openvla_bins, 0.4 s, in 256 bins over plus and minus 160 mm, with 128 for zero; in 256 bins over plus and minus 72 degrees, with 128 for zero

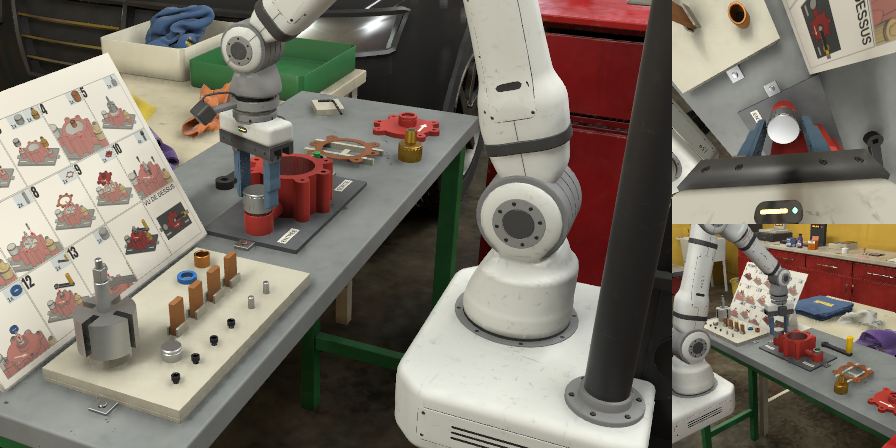R -117 -45 1244, -1 90 44, -72 -31 62, 50. Camera 558, 1 -90 -44

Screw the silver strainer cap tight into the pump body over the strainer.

128 128 128 129 51 91 116
